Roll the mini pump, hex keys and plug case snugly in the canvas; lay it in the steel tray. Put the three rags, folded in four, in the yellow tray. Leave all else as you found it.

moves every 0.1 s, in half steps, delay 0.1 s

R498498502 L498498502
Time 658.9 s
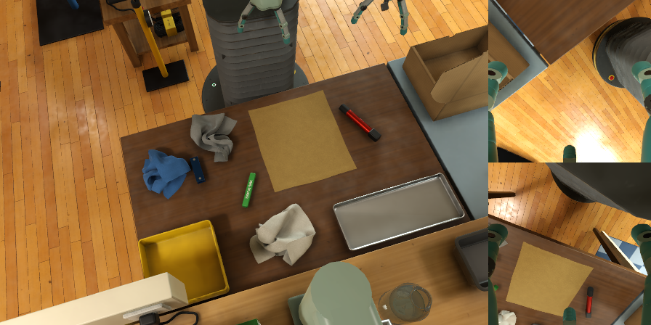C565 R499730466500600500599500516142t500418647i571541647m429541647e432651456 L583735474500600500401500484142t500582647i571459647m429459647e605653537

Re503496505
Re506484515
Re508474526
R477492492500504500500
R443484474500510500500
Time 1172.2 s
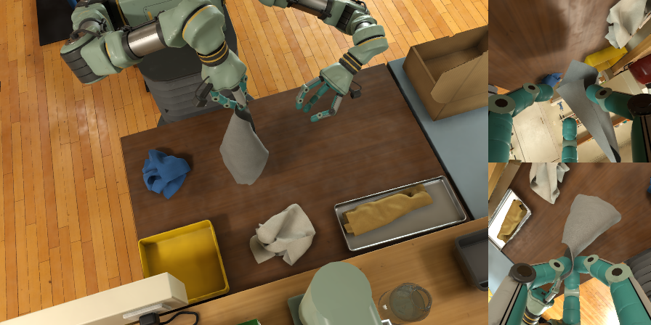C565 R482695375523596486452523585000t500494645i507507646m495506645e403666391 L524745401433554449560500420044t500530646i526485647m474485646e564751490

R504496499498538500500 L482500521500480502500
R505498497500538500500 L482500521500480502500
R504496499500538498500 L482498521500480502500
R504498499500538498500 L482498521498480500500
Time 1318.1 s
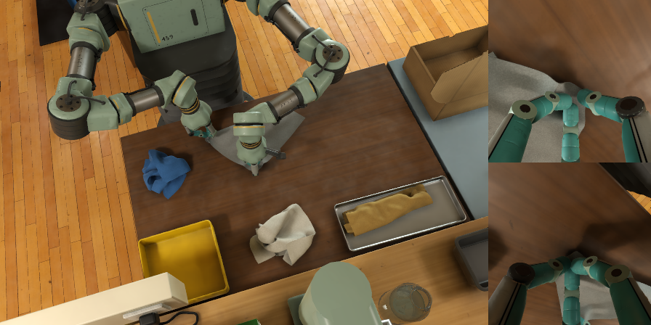C565 R448780404516599495592486537001t500493645i505507645m494507645e381698375 L484786379500600499512499401004t500517646i506498645m494498645e539724425

Lt500486496
Lt500486494
hold
hold
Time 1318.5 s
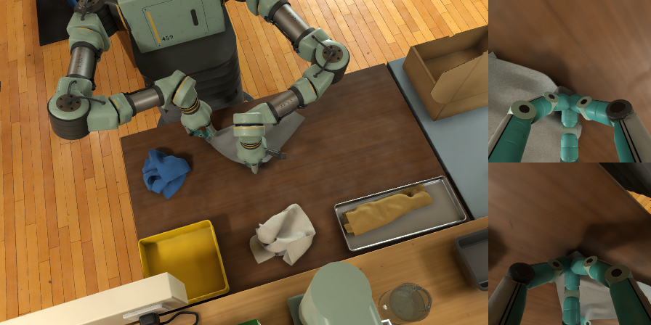C565 R448780404516599495592486537001t500493645i505507645m494507645e381698375 L484786380500600500512500401000t500506644i506496645m494496645e539724425

Lt500490495
hold
L499498504
L499490506
L499484508
L499476508
L498472510
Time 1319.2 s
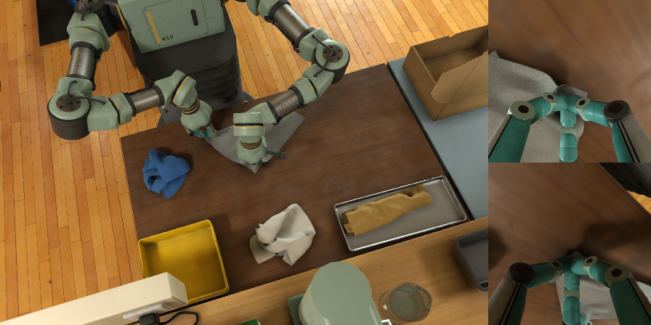C565 R448780404516599495592487537001t500493645i505507645m494507645e381698375 L484785380500600500512500401000t500505644i506495645m494494645e539723425

L500472512
L501474516
L501474518
L501478518
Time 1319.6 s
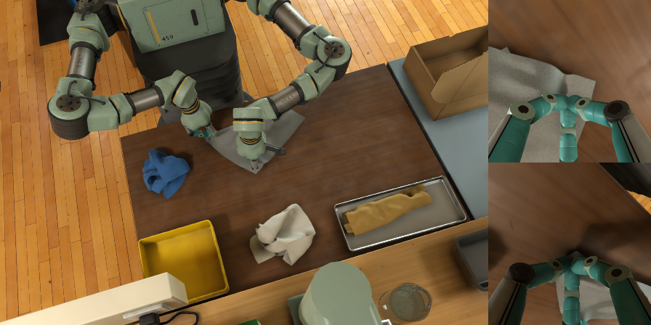C565 R448780404516599495592486537001t500493645i505507645m494507645e381698375 L485781382500600500512500401000t500505644i506495645m494494645e540720425

hold
hold
hold
hold
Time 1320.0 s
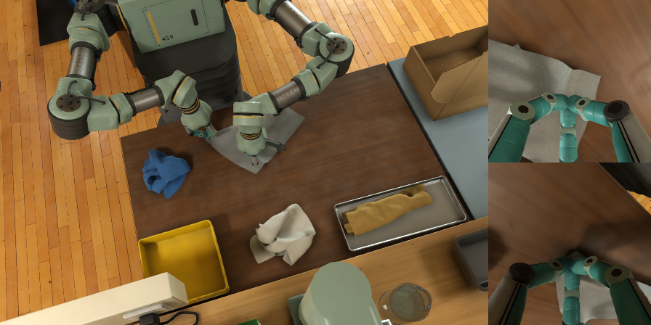C565 R448780404516599495592487537001t500493645i505507645m494507645e381698375 L485779384500600500512500401000t500505644i506495645m494494645e541718426

Lt500507501i500501501m499502501
Lt500508499
Lt500510501
Lt500513502i500501500
Lt500515503m501500500
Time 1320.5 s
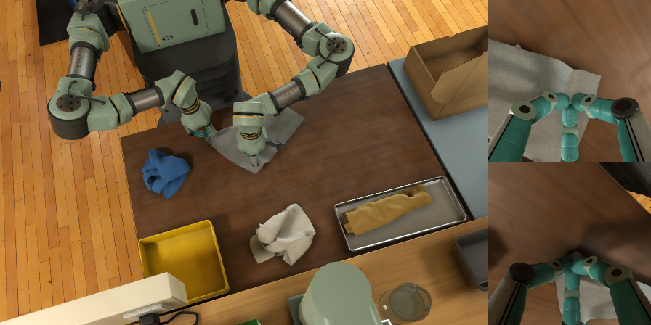C565 R448780404516599495592487537001t500493645i505507645m494507645e381698375 L485779384500600500512500401004t500513644i507495647m492496646e541718426

Lt500515502
Lt500515501
Lt500515501
Lt500516500
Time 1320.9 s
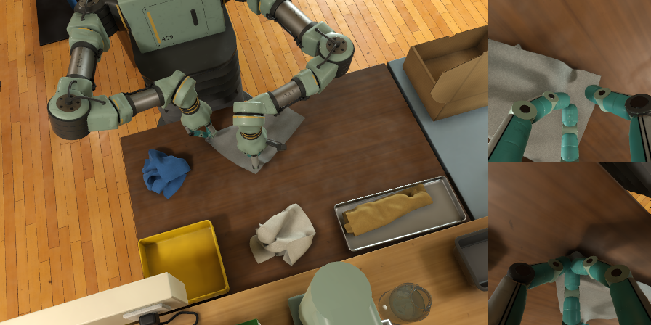C565 R448780404516599495592487537001t500493645i505507645m494507645e381698375 L485779384500600500512500401016t500531647i508496647m493496647e541718426

Lt500516499
Lt500512499
hold
hold
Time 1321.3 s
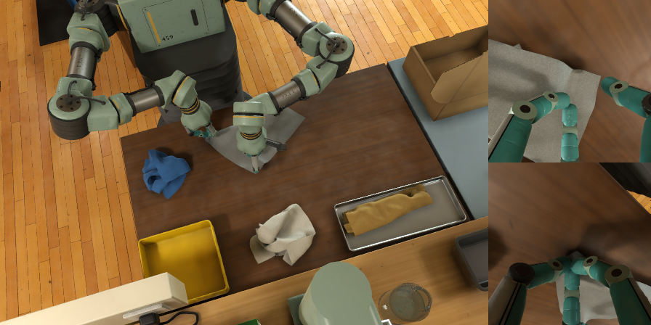C565 R448780404516599495592487537001t500493645i505507645m494507645e381698375 L485779384500600500512500401028t500550647i508496647m493496647e541718426

hold
L497500508
L496504512
L495508517
L495510519
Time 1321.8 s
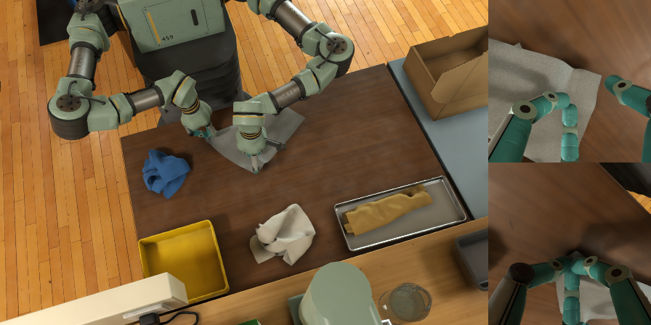C565 R448780404516599495592487537001t500493645i505507645m494507645e381698375 L485779384500600500512500401030t500552647i508496647m493496647e541718426

L495510519
L495512519
L498512514
L498514510
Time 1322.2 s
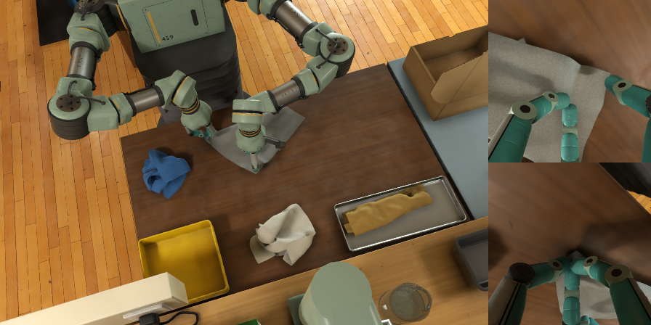C565 R448780404516599495592487537001t500493645i505507645m494507645e381698375 L484781387500600500512500401030t500552647i508496647m493496647e542720427

L499514506
L497516504
L498516502
L498514502
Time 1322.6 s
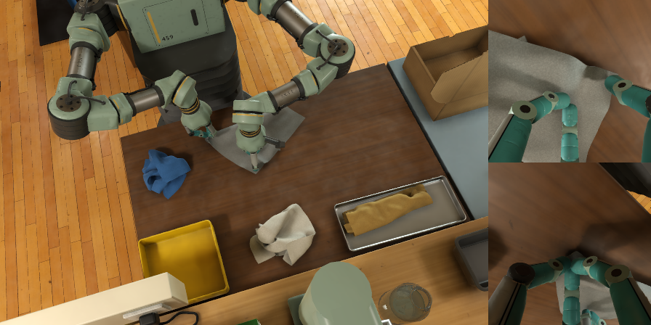C565 R448780404516599495592487537001t500493645i505507645m494507645e381698375 L484784388500600500512500401030t500552647i508496647m493496647e542721428

L498510502
hold
hold
hold
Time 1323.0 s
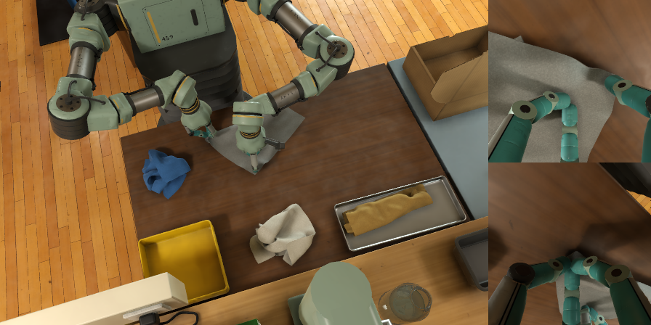C565 R448780404516599495592487537001t500493645i505507645m494507645e381698375 L484785388500600500512500401029t500552647i507496646m493496646e542723428

Lt500483500i495502496m505503496
Lt500493504
L500502502t500487502m504502497
Lt500486500i496501498
Lt500482498
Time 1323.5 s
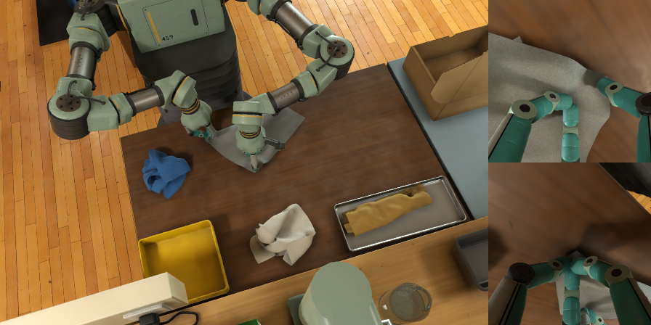C565 R448780404516599495592486537001t500493645i505507645m494507645e381698375 L484785387500600499512499401022t500544649i506498644m494498645e542723428

Lt500483498
Lt500485498
Lt500486498
Lt500486497
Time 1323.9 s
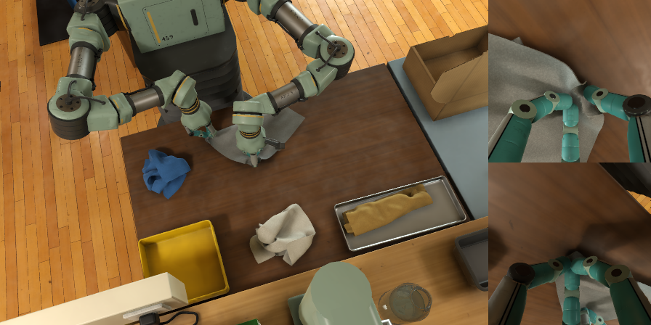C565 R448780404516599495592486537001t500493645i505507645m494507645e381698375 L484785387500600499512499401009t500525647i506498644m494498645e542723428

Lt500486497
Lt500486496
Lt500486495
Lt500484493
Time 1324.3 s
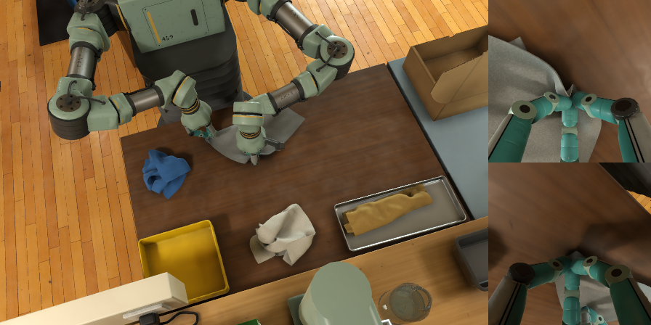C565 R448780404516599495592487537001t500493645i505507645m494507645e381698375 L484786388500600499512500401001t500512646i506497644m494496645e542723428

hold
L499500504
R500492502 L499494504
R500486502 L501486504
R502480502 L502478502
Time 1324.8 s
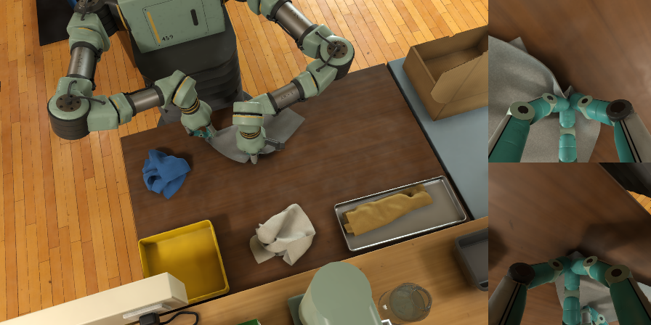C565 R448780404516599495592487537001t500493645i505507645m494507645e381698375 L484785388500600500512500401001t500509646i506494645m494494645e542723428

R502478502 L502474502
R502478500 L502472502
R502478500 L502470500
R502478500 L504470501
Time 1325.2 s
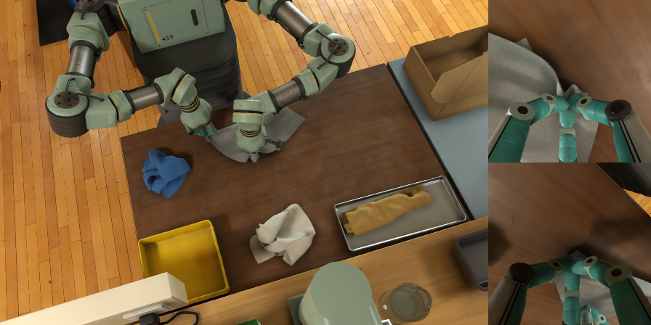C565 R449778404516599495592487537001t500493645i505507645m494507645e381695376 L484783388500600500512500401001t500508645i505493645m493493646e542720428

R502478500 L504470501
R508472499498496500500 L512466502500502502500
R512466498498490500500 L520462501497504504500
R518460499496484499500 L528458501497506504500
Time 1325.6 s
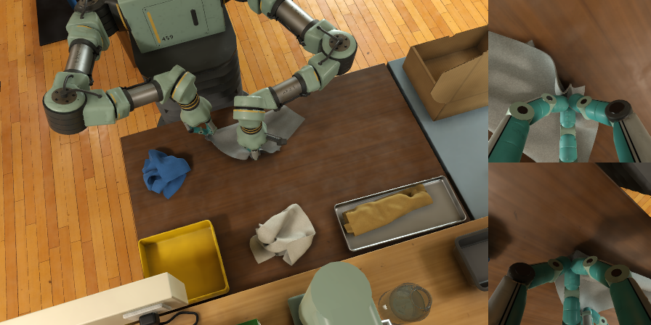C565 R449774404516599495592486537001t500493645i505507645m494507645e381693376 L485778388500600500512500401001t500508645i505493645m493493646e543717428

R521458497496482499500 L533456499497508506500
R523458498496482499500 L533454499497508506500
R521458497496482499500 L533454499497508506500
R521458497496482501500 L532456501497506506500
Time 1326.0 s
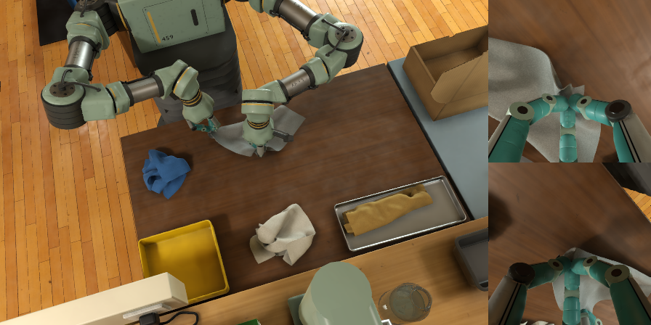C565 R453769403517598495588487545001t500493645i505507645m494507645e383689378 L490772387497600499508499400001t500508645i505493645m493493646e547714432

R521456497496482501500 L533454499495506505500
R521458497496482501500 L532454501495506505500
R521458497496482499500 L533454499497508506500
R521456497496482499500 L532456501497508506500
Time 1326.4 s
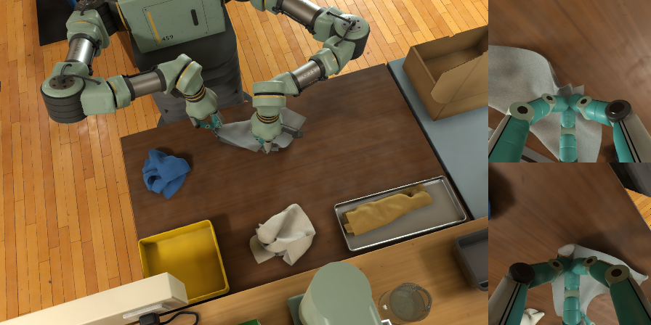C565 R456762403517598495584489554001t500493645i505507645m494507645e384685379 L495766387494600497505497400001t500508645i505493645m493493646e551711436

R521456497496482499500 L533456499497508506500
R521456497496482499500 L532454501
R521458497496480499500 L533454499497506504500
R521458497496480499500 L530454501497506506500
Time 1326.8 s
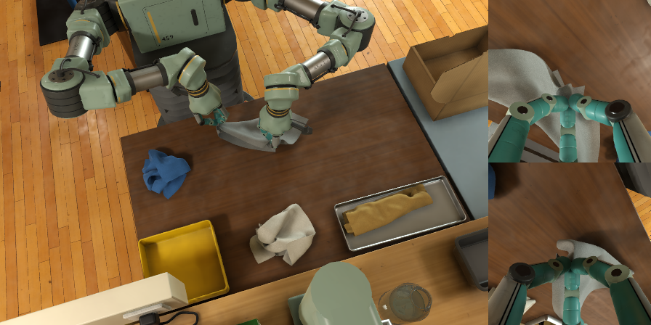C565 R460756402518598494578490562001t500493645i505507645m494507645e386681380 L500759387490599495501495400001t500508645i505493645m493493646e554709440

R521458497496482499500 L531456499497508506500
R518456501494484499500 L526454502495508505500
R513454504494484501500 L519452505495508505500
R511452508492484501500 L515452507497508506500
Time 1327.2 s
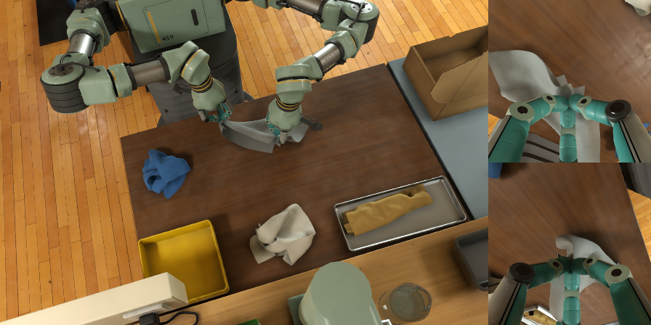C565 R463750401518598494571491569001t500493645i505507645m494507645e388678381 L505752386487599494498494400001t500508645i505493645m493493646e556706444

R509452510492484499500 L513452508497508506500
R509452508490486498500 L511452508497508506500
R509450508490486498500 L511452508497508506500
R509452508490486498500 L511452508497506506500
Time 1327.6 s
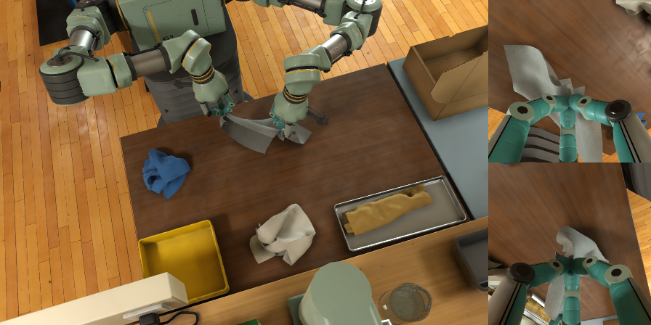C565 R465743402519598491565494575001t500493645i505507645m494507645e389674384 L508746387484598493494492401001t500508645i505493645m493493646e558704446

R509452510492486499500 L511452508497506506500
R509452510492486499500 L511452508497506506500
R509452510492486499500 L511452508497508506500
R509452510490484500500 L511450508497508506500
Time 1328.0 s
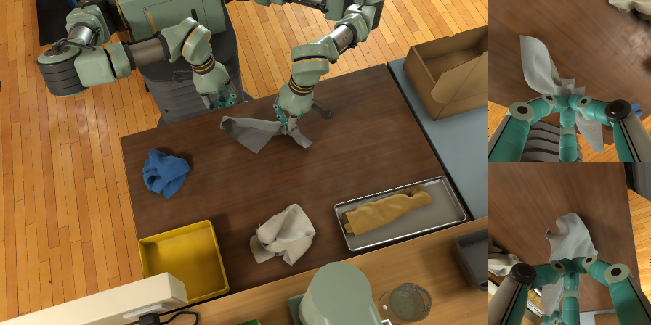C565 R467736403520597488560497580000t500497643i506506645m493506646e390669386 L510739388481598492490490401001t500508645i505493645m493493646e559701449

R509452510490484500500 L511452508497508506500
R509450510490484500500 L511452508497508504500
R509452510492486499500 L511452508497508506500
R509452508492486499500 L511452508497508506500
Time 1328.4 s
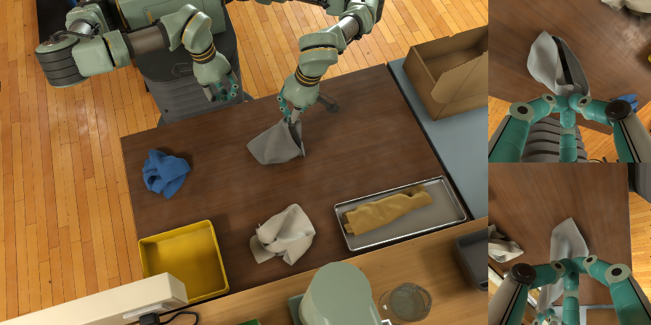C565 R469729404521597485553502585000t500497643i506506645m493506646e391665389 L512732389477597491487488402001t500508645i505493645m493493646e560698451

R509454508492486499500 L511452508497506506500
R505466507 L507464507497504504500
L503478505
hold
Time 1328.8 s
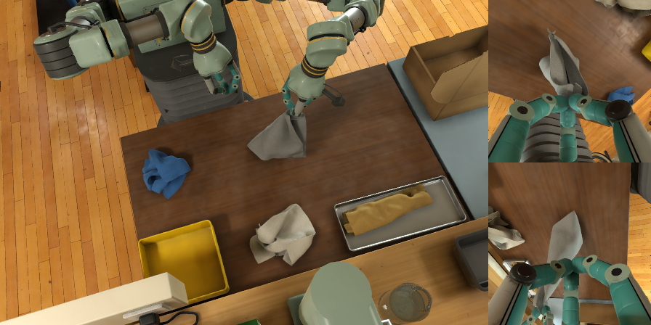C565 R471722405523596483546505588000t500497643i506506645m493506646e391662391 L514725390474596491484486402001t500508645i505493645m493493646e560695452

hold
R498496500
hold
hold
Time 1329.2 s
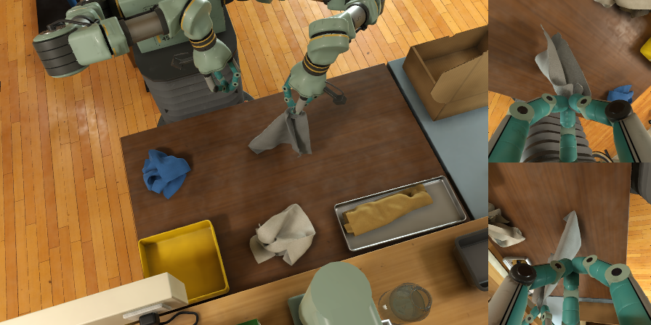C565 R471721405523596482546505589000t500497643i506506645m493506646e391661391 L514724390474596491483486402001t500508645i505493645m493493646e560695453

hold
hold
L496496501
hold
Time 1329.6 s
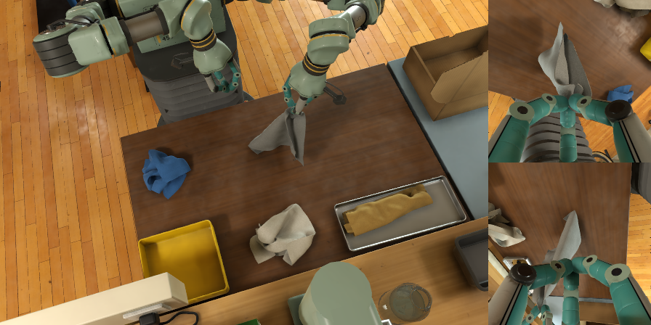C565 R471721405523596482546505589000t500497643i506506645m493506646e391661391 L514724390474596491483486402001t500508645i505493645m493493646e560695453

hold
hold
hold
hold
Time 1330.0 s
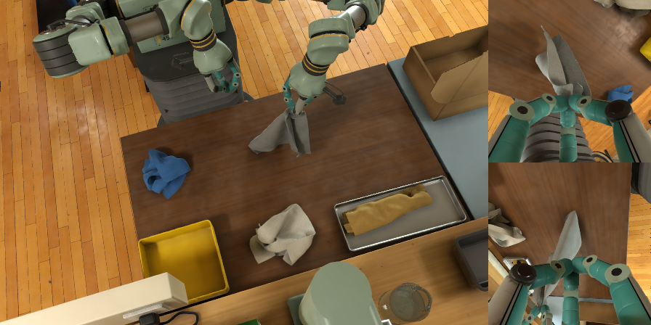C565 R471721405523596482546505589000t500497643i506506645m493506646e391661391 L514724390474596491483486402001t500508645i505493645m493493646e560695453

hold
hold
hold
hold
